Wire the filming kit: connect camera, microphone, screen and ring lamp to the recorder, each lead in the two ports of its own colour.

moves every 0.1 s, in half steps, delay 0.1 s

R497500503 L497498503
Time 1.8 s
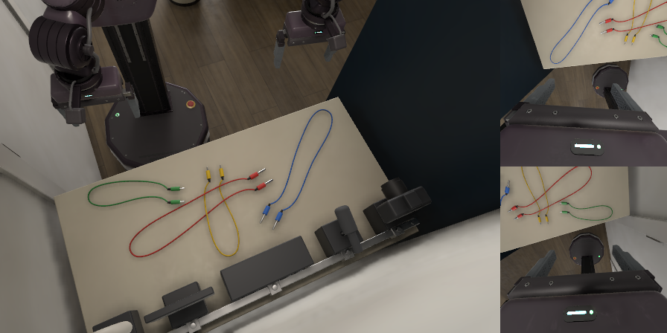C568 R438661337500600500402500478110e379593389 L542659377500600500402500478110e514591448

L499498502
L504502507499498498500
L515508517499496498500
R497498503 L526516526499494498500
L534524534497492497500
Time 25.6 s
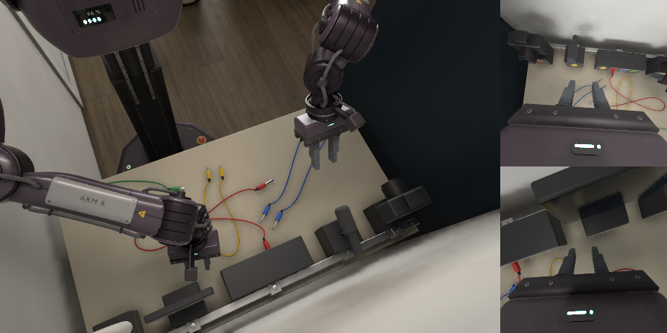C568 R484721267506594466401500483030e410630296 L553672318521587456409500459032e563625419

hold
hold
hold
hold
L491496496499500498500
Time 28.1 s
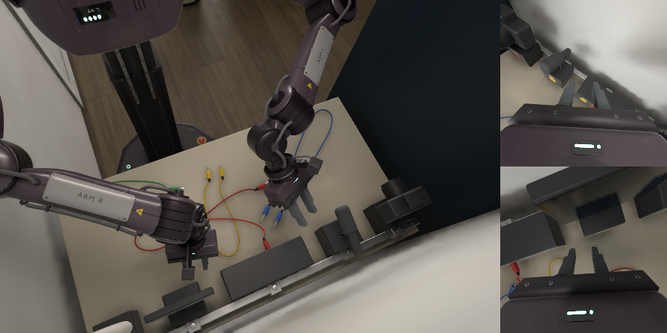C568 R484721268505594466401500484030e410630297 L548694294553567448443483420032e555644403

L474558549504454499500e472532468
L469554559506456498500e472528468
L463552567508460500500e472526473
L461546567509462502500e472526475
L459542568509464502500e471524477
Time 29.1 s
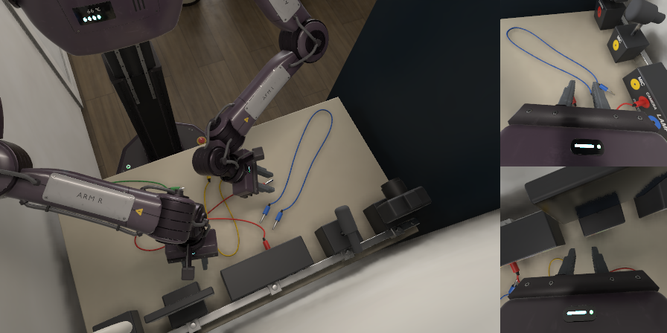C568 R484721268505594466401500484030e410630297 L530720325571570504509498400032e542656391

L485508521502492501500e490506494
hold
hold
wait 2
L498498501
L499498498
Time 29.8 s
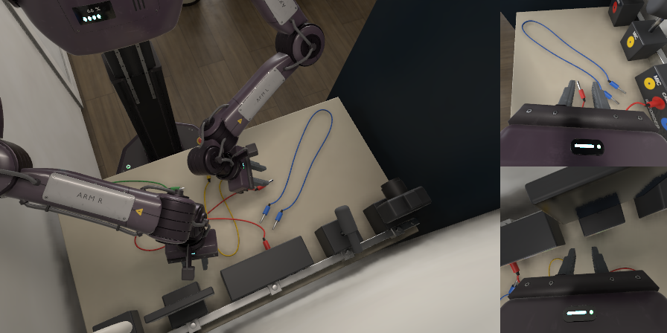C568 R484721268505594466401500484030e410630297 L527722330570571511515500401032e540657390

hold
hold
L497518503
L496538501
L498556501
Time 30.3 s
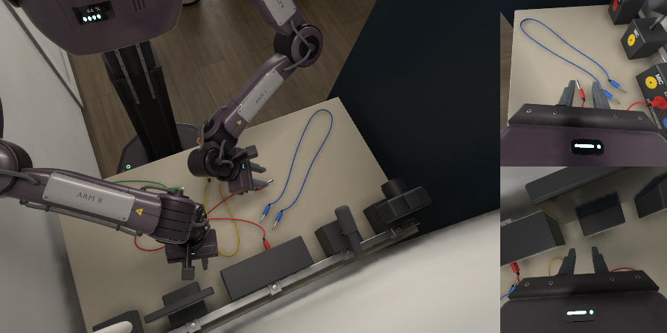C568 R484721268505594466401500484030e410630297 L527725329570571511515500401032e539658390

L498566501500502500500
L496558501
L496542501
L498530501
L498520501
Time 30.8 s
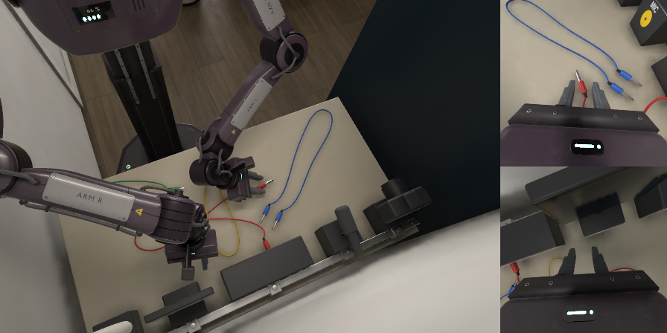C568 R484721268505594466401500484030e410630297 L527740329570571510514500401032e532663391

hold
hold
L499498502500500500468
hold
hold
L498498501
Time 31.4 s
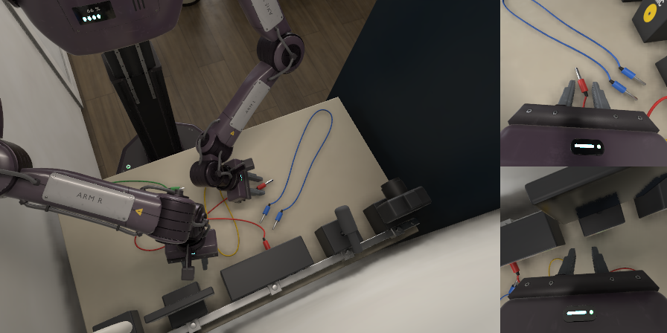C568 R484721268505594466401500484030e410630297 L527742329570571510514500401032e530665391

hold
hold
hold
hold
L498478501500502500500
L498458501500508500500
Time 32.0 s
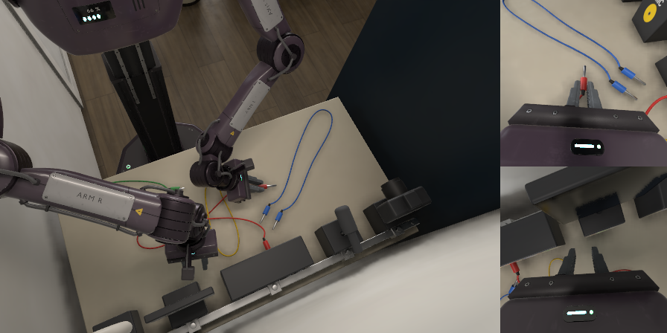C568 R484721268505594466401500484030e410630297 L527742329570571510514500401013e530665391

L504446501500518500500
L513442501499528498500
L537454504499532498500
L561472510500534500500
L582486517500536500500
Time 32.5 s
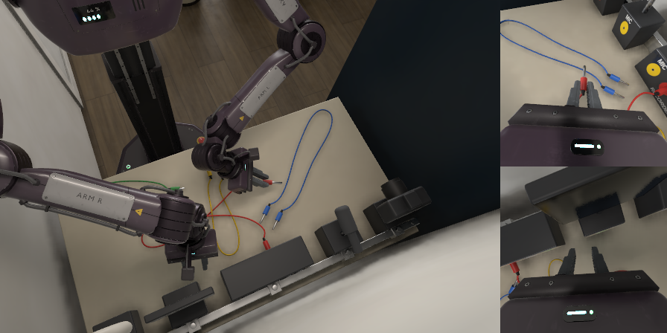C568 R484721268505594466401500484030e410630297 L531729329571571496494500400013e543656394

L595494519500538500500
L599496520500536500500
L599496520499536498500
L597498519499536498500e519450584
L597498519498538501500
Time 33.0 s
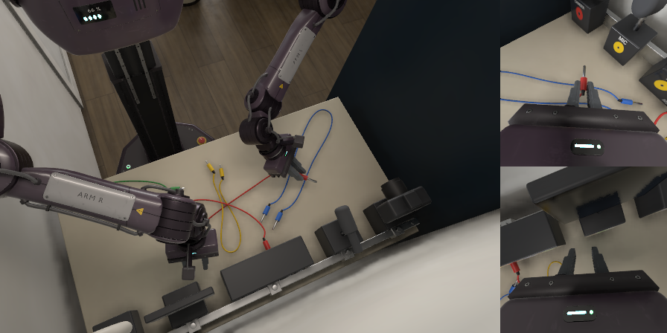C568 R484721268505594466401500484030e410630297 L557727333565571473460501408013e553645420

L597498519498536501500
L595498519500536500500
L595496519500536500500
L593498520500536500500
L587500513500538500500
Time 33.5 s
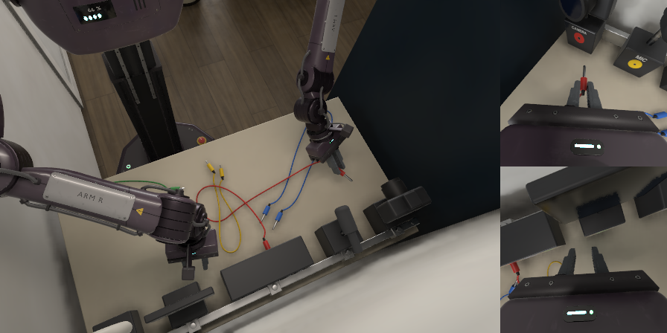C568 R484721268505594466401500484030e410630297 L585727339551571452431500428013e559627432

L580504505500538500500
L558512486500534500500
L536520467498530501500
L520518459500522500500
L512508461500512500500
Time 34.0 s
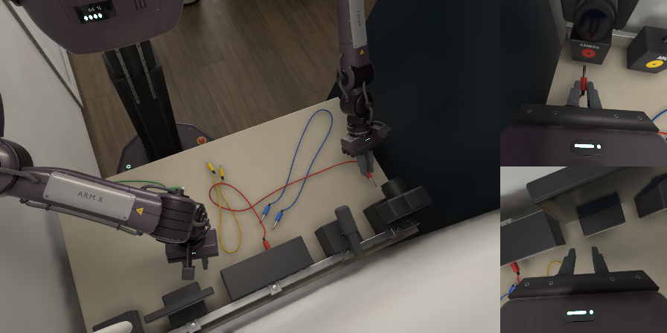C568 R484721268505594466401500484030e409630297 L605730337532571437411500454013e560627430

L504500478
L498498494
hold
hold
hold
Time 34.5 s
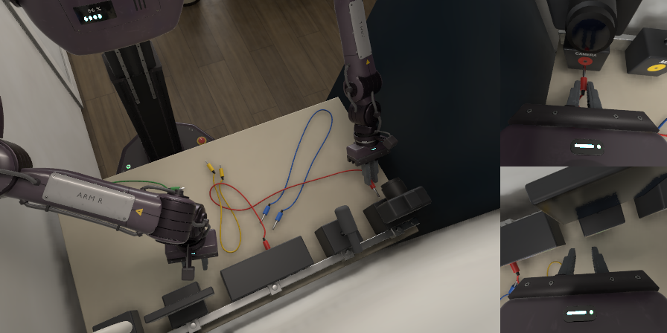C568 R484721268505594466401500484030e409630297 L607732331529571436409500459013e559631426

hold
L500498494
L503500487500502500500
L503500487
L503498489
